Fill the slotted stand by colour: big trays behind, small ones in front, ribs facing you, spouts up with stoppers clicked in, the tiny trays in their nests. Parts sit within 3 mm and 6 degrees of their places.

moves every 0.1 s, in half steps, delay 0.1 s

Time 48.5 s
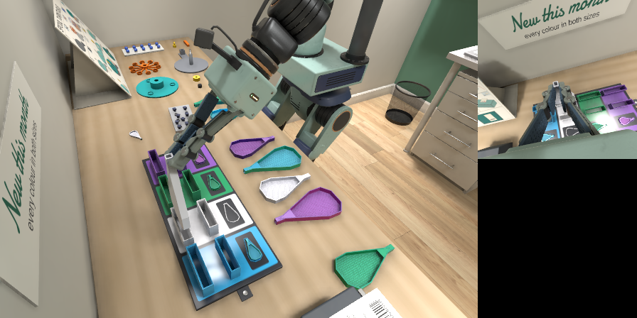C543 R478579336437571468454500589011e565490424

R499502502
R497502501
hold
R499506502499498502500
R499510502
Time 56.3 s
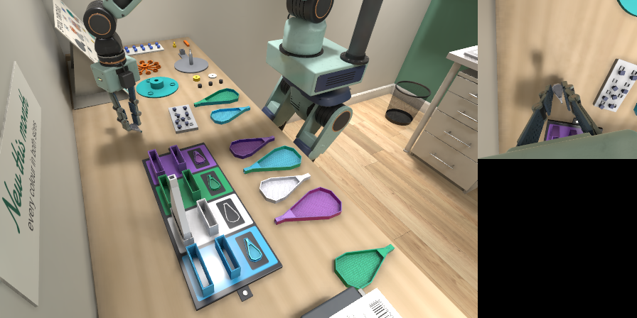C543 R424620418500600500557500582024e494505441

R574460427501434498500
R579476421501426498500
R579486423501422498500
R579492423500418500500
R578496424498416499500
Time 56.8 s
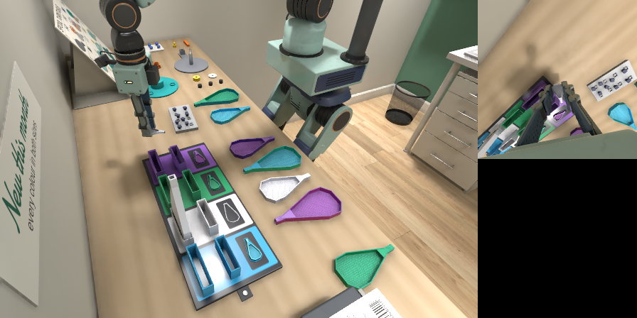C543 R445612398500600501494499600024e506495439

R576496424499414497500
R575498425501412498500
R573500425500414500500
R575502425498414499500
R578502424499414497500
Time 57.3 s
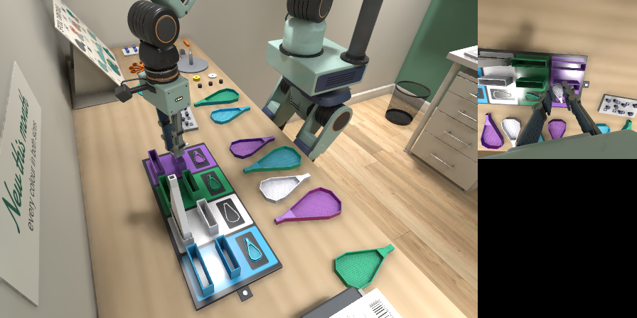C543 R466611377500600500422500563024e512493436

R575504425501414498500
R579506421500416500500
R580510419498420499500
R581520421498426499500
R579528423498432499500
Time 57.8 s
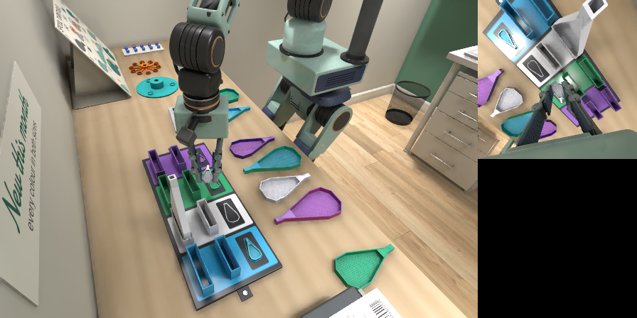C543 R488613356500600500401500489024e515498428

R565538434498448499500
R546542452500464500500
R524538475500480500500
R508530492
R500514500
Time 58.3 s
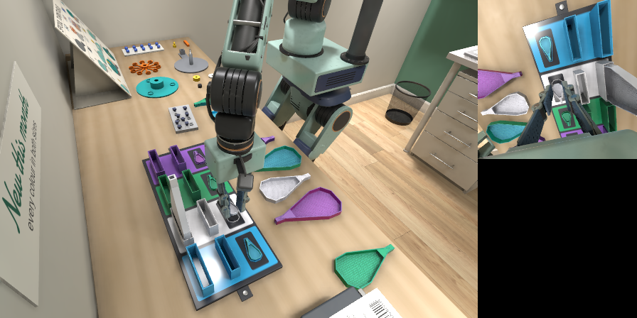C543 R501623343500600501412501453024e518509418

R499504502
hold
hold
R500506500
R500514500502502501500
R501516498
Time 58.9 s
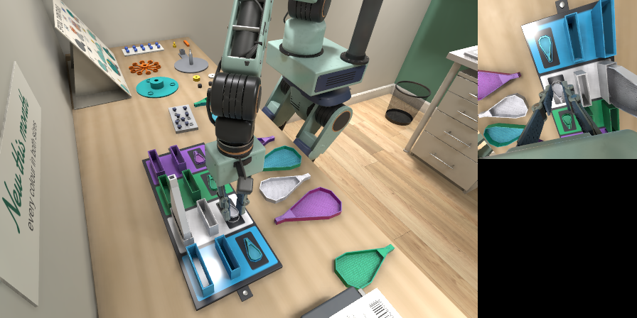C543 R501625344500600501411500454024e517510417

R501510498
R498506499
R498508499
hold
R500504500
